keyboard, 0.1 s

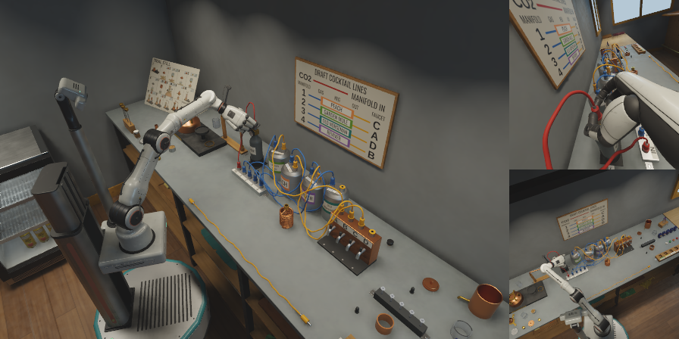R -45 963 1661, 69 66 31, 45 -4 -89, 1, tips 27 50 152, 27 82 155, 9 65 89, -14 61 80, -31 60 72. Base. Camera 2029, -4 61 79, 100 6 0

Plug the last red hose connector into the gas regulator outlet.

> d1 r2 s2 x1
